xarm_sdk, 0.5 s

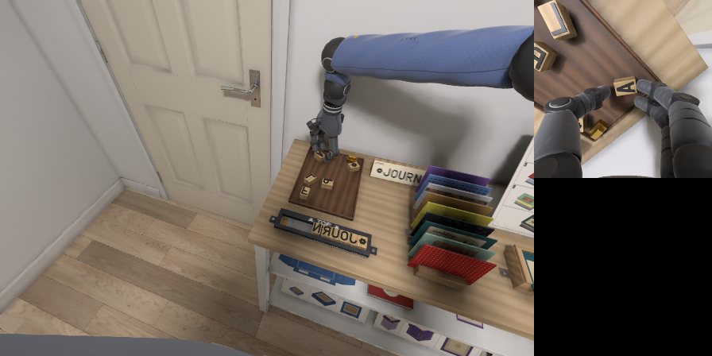R 862 147 36, 0 0 -100, 72 70 0, 41, tips 0 -32 176, 15 31 178, -15 31 178. Base. Camera 130 32 665, 61 29 -73, 43 -90 0
arm.set_servo_cartesian([862.5, 147.1, 35.6, -179.8, 0.0, 134.2])
arm.set_gripper_position(229)
arm.move_thumb(0.0, -32.2, 176.3)
arm.move_index(15.2, 31.5, 178.3)
arm.move_middle(-15.2, 31.1, 177.9)
base.move(0.0, 0.0, 0.0)

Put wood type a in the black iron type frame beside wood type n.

arm.set_servo_cartesian([861.4, 146.4, 32.2, -179.6, -0.1, 134.2])
arm.set_gripper_position(230)
arm.move_thumb(0.0, -32.0, 176.2)
arm.move_index(15.2, 31.4, 178.6)
arm.move_middle(-15.2, 31.5, 178.0)
base.move(0.0, -0.1, 0.0)
